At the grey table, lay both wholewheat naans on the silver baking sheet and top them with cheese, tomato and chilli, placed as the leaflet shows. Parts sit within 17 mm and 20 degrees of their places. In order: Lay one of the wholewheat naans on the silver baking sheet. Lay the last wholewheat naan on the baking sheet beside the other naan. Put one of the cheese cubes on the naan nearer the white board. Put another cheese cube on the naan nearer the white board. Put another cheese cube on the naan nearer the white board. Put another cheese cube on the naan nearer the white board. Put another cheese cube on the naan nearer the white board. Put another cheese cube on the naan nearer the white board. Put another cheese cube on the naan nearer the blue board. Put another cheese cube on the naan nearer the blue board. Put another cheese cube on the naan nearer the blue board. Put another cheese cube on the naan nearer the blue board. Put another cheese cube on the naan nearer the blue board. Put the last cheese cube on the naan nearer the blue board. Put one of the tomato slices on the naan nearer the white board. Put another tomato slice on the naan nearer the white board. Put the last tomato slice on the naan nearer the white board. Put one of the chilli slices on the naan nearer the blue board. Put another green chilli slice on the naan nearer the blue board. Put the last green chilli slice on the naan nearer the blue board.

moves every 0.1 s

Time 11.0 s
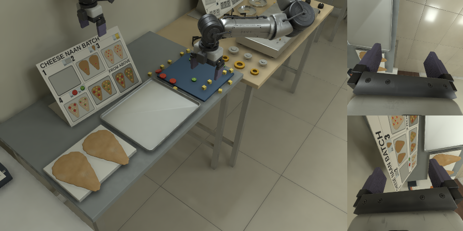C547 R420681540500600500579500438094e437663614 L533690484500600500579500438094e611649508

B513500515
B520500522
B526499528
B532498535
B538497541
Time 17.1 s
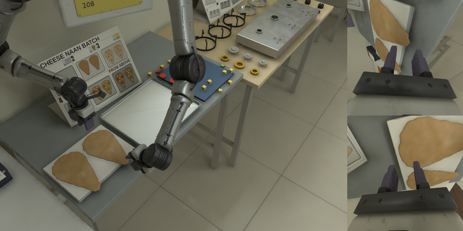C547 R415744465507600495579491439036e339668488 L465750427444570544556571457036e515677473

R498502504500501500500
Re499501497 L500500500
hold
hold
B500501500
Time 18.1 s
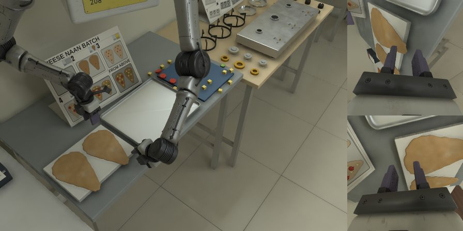C547 R420744473507600495578491438036e343667494 L470750434445571544556571457036e520677480

hold
hold
hold
hold
hold
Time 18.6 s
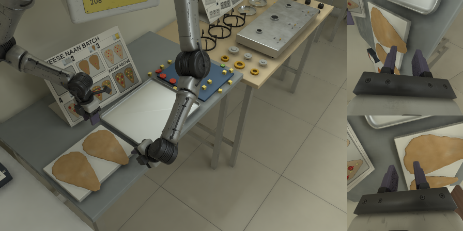C547 R419744472507600495578491438036e343667494 L469750433444571544556571457036e520677479

hold
hold
R497508496 L493504499
R494516492 L486508497
R491524487 L477513496
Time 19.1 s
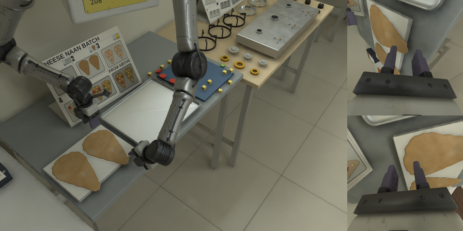C547 R418749470507600495578491438036e343668493 L465752432444570544556571457036e517677478

R490528486 L475515496
R493526488 L478516500
R496520493 L483515504
R500515497 L488514508
R500513500500500500492e505504496 L490511508
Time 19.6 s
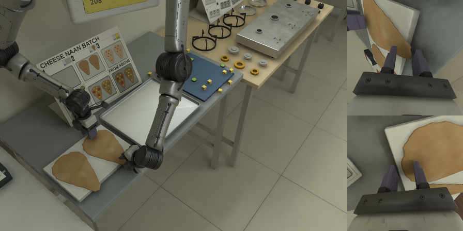C547 R415760466507600495578491438036e346671489 L456760434444570544556571457036e503674472

R500509500 L491507507
R500504499500500500484 L492503506
R502501499
R503501498500500500476 L499500502500500500464
R504502497
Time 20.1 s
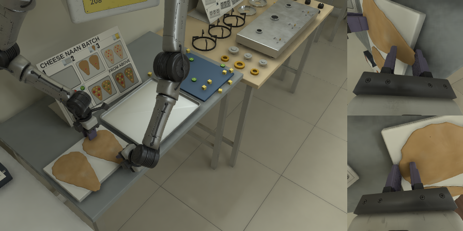C547 R416761465507600494578491438016e347671488 L453761436444571544556571457036e501675473

R504502497500500500478
R503502498 L500500500
R504503497
R503503498
R504503497
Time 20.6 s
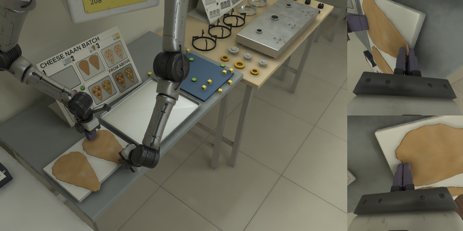C547 R418762464507600495578491438000e348673488 L453761435444571544556571457001e501675473

R504502497
R504502497
hold
R502501498
R503495498499500498500 L500497501
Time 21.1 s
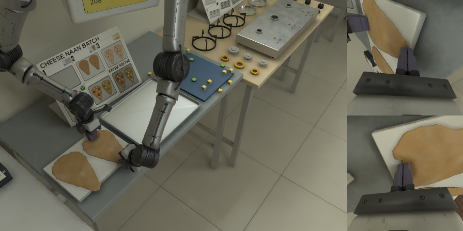C547 R419761463507600495578491438000e349673487 L453761435444570544556571457000e501675473

R504490497497500497500 L499494501
R502491499 L499494501
R501495500499500499500
R500499499
hold
hold
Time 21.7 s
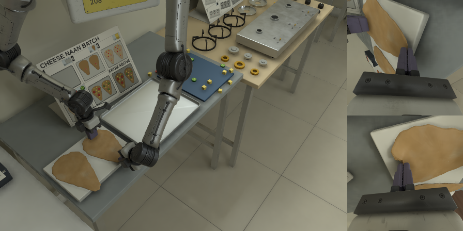C547 R420759463510599492578488439000e348672488 L453759436444571544556571457000e503676475

Re497500489
Re495500481
R500499499e494500479
R505489496499500498500e495498491 L496491503
R513474490497500495500e495496499 L491478508
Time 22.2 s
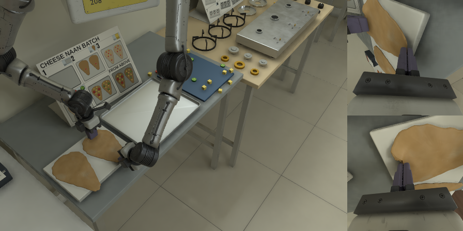C547 R420757462510599491578487439000e345672482 L452758436444571544556571457000e505677477

R519462486495500493500e495496500 L485465513
R522456484495500494500e496498497 L483459515
R524454497496500496500e501501504 L494456521
R527454518e508503517 L513455529
R535462543e520508533 L533462544
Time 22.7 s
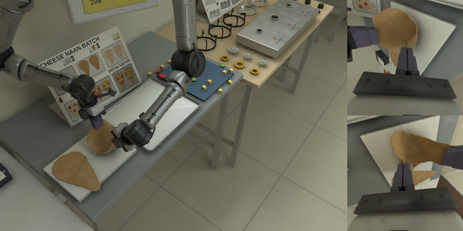C547 R431735460519597485576476440000e345671484 L449737445445571543556570456000e519683491

R545471558e534512545 L545471557
R556484573e549513557 L557483573
R567493586e561509564 L568492586
R572499593e567502562 L574499594
R571501592e568496554 L573502592
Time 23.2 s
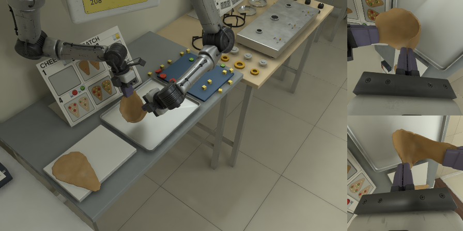C547 R460727498519597485576476440000e371676512 L479729483445571543556570456000e551678527

R562505580e562493542 L564506580e553453566
R552509567e554492531 L553510567500501500500
R536520547e541498512 L537520547500501500500
R521533530501501499500e529510487 L523532529
R501548519e516515477 L516545509
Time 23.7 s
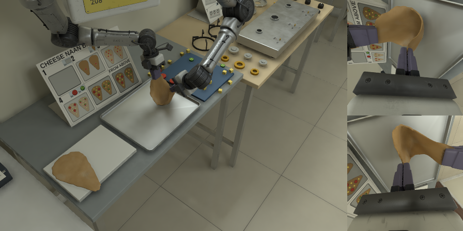C547 R485735529519597484576475440000e396675523 L503737513445571544555571456000e567661550

R485559518e508511482 L519553495
R476560521e503506491 L520551489
R474553520e503504494 L518543488
R479540514e505505492 L513530490
R487527508e506506488 L507518494
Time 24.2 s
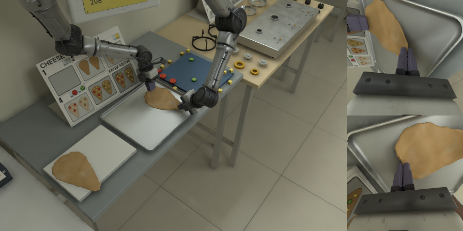C547 R476761539519597485576475439000e400678517 L512760509444570544555571456000e560670542

R495514502e505506489 L503509498
R498506500500500501520 L501504500500500499514
hold
hold
L500499500
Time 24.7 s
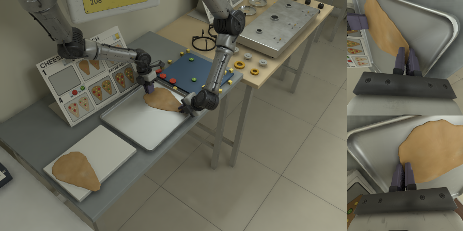C547 R474764539519597484576476439005e402680515 L512763509445571544556571456007e559671541

hold
hold
R500500500501500500510
R499495501 L504496497
R496489503500500500507 L508489493500500500522
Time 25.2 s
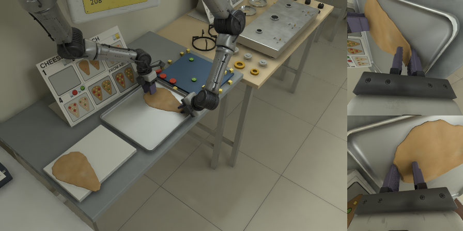C547 R474764539518597485576476439030e401680515 L513762508445571544556571456014e559671541

R496482504 L513483489
R497478503 L516480487
R497483502 L513484490
L506492495
hold
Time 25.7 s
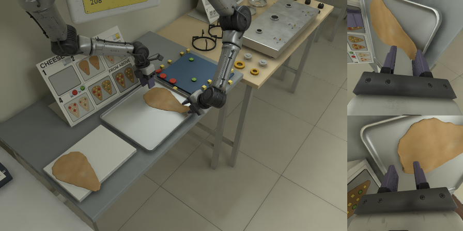C547 R473756540519597485576476439036e395678517 L518754504445571544556570456036e564667541

hold
hold
hold
L494505501
L489508500
L486507494
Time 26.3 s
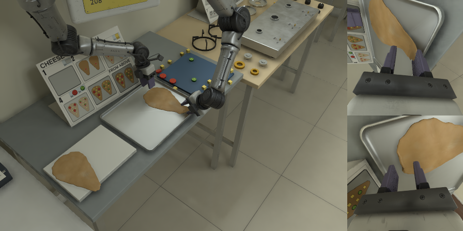C547 R473756540519597485576476439036e396678517 L516756504445571544556571456036e563668540

L488502488
L495496486
L500492488
L503493493
hold
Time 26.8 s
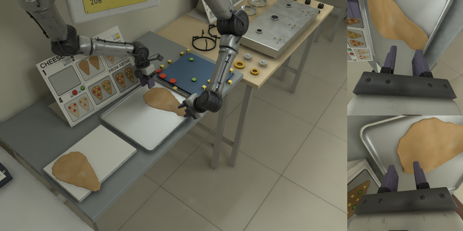C547 R473756540519597485576476439036e396678517 L514755498445571544556570456036e562670537

hold
hold
hold
hold
R493496493 L496497492
R485492483e476503489 L491493481
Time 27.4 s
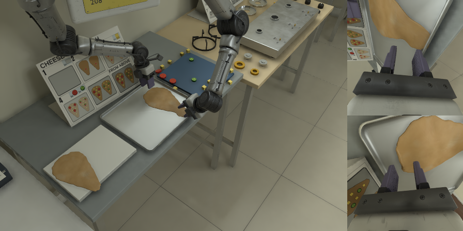C547 R472755540519597485576476439036e394678517 L514754498445571544556571456036e562670537

R472488469e461504482 L482489466
R465487457e452503476 L476488456
R459488450501499501500e449501471 L469491450
R457491446502499503500e452500467 L464495448
R457493444502500504500e454498464 L461498447
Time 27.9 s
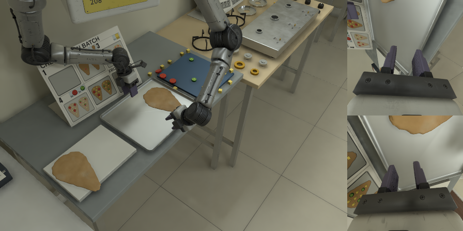C547 R452749516516598487577479439036e371679504 L499749473445571544556571456036e554676521

R457495444502500504500e457495462 L460499447
R457495444502500503500e458492460 L460500448
R456495444502500503500e460488458 L460500448
R457495444502500503500e462486457 L460501448
R457495445503500503500e464483457 L461500448
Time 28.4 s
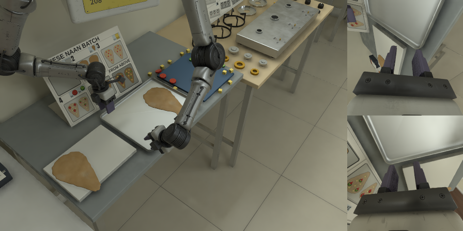C547 R430746487511599491578486439036e350675484 L478750446445571544555571456036e535680496

R459495447503500503500e468481459 L463500451
R462495453502500503500e472479462 L467500456
R472496464501500502500 L475500467499500500500
R481498475501500502500 L483500478
R491499488 L492501490
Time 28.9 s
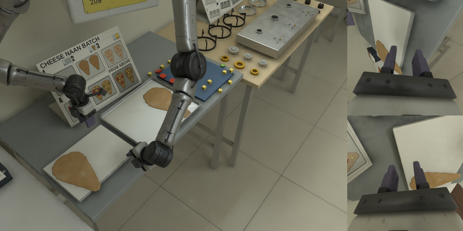C547 R415744469507600494578491438036e337666467 L465749429445571544555571456036e516676475

hold
L500500500
hold
B501499500
B504492500
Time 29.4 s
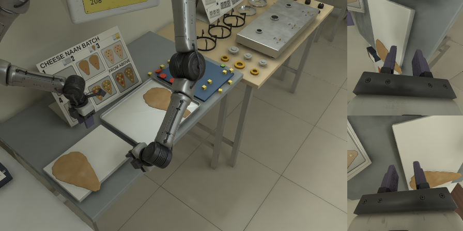C547 R415744468507600495578491438036e337665466 L465750428445571544555571456036e515675474

B510480500
B517465501
B522454501
B525448501
B526447501
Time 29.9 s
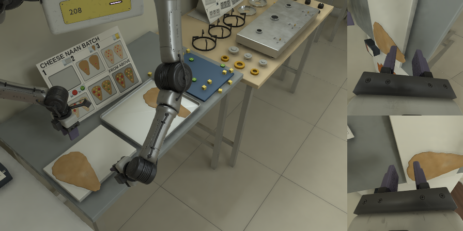C547 R401744450507600494578491438036e325665450 L450749411445571544556571456036e503675459

B523451501
B519460501
B513474500
B506489500
hold
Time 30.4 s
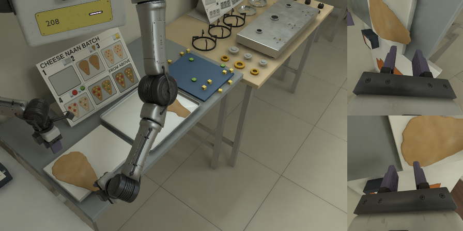C547 R390744436507600494578491439036e312665435 L440749397445571544556570456036e490675443

hold
hold
hold
hold
hold
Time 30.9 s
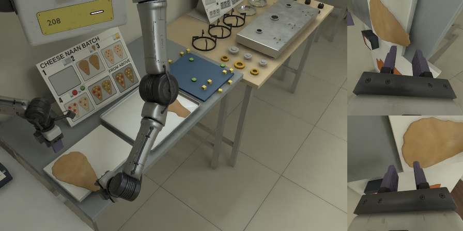C547 R391744437507600495578491439036e313665435 L441749398445571544556570456036e491675444

R500508500 L496505503
R501517500 L492510506
R502526500 L487515510
R502529499500501500500 L486517510
R501526499 L487517510
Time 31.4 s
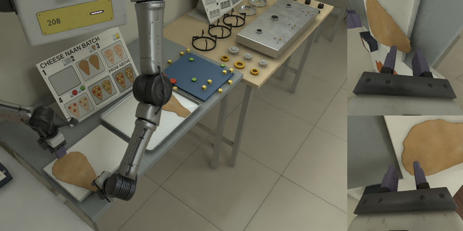C547 R391755437507600495578491438036e316668437 L436756402445571544556571456036e486676444

R501520499 L488515509
R501515499e507505498 L490512508
R501513499500500500492 L491509507
R500508499 L492506506
R501504501500500500484 L493503505
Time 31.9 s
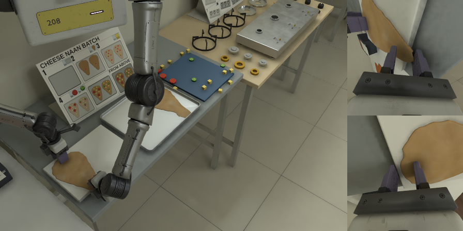C547 R392761436507600494578491438032e320671437 L431761406445571544556571456036e479676444

R502501500 L496501504
R503502498500500500484 L498499501500500500464
R502502498
R502502498501500500494 L500500500
R503502497501500500494
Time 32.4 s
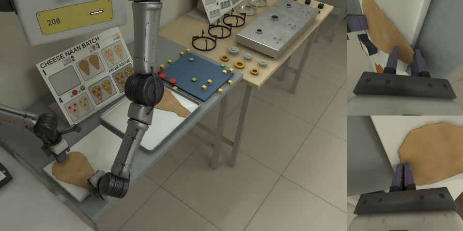C547 R393762435507600495578491438003e321672437 L430761406445571544556571456025e479676445

R503502497
R503502498500500501495
R503503498
R504502497
R503502497
